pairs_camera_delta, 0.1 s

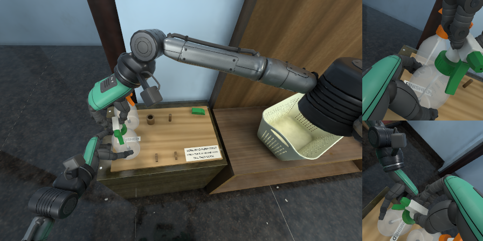R -173 2 402, -12 56 82, -95 18 -26, 11, tips 15 34 124, 23 59 125, 6 59 125, -10 43 56, -22 42 51. L -189 72 500, 64 -7 76, 59 68 -43, 71, tips 15 -4 124, 24 -91 125, 6 -90 125, -10 -43 55, -22 -42 51. Base. Head -10 25. Camera 976, 9 -57 -82

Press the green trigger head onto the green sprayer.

R: position x=-1 y=+1 z=+2 rotation rx=+0.0 ry=-0.3 rz=-0.4 grip=+1 thumb thumb_x=+0 thumb_y=-1 thumb_z=+0 index index_x=+0 index_y=+1 index_z=+0 middle middle_x=+0 middle_y=+1 middle_z=+0 ring ring_x=+0 ring_y=-1 ring_z=+0 little little_x=+0 little_y=+0 little_z=+0 | L: position x=+0 y=-1 z=+0 rotation rx=+0.1 ry=+0.0 rz=+0.0 grip=-16 thumb thumb_x=+1 thumb_y=-22 thumb_z=-1 index index_x=-1 index_y=+10 index_z=+0 middle middle_x=+0 middle_y=+11 middle_z=-1 ring ring_x=+0 ring_y=+0 ring_z=+0 little little_x=+0 little_y=+0 little_z=+0 | base forward=+0 left=+0 turn_left=+0.0
